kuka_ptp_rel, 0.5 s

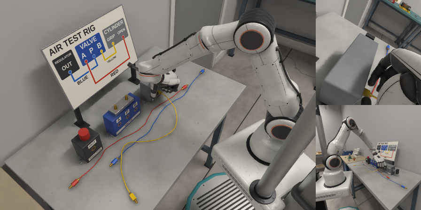R joints -37 25 108 -63 71 116, 565 202 56, 11 5 -99, 35 -94 -1, 14, tips 24 41 155, 25 92 157, 9 62 105, -14 58 91, -31 56 84. Torso joints 530. Base. Camera -209 670 957, 58 -34 -74, -51 -86 0

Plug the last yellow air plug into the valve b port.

PTP_REL {A1 -5.02, A2 -13.26, A3 10.59, A4 -0.72, A5 -1.46, A6 -6.25}
SET_ring({ring_x 0.1, ring_y -0.3, ring_z 2.9})
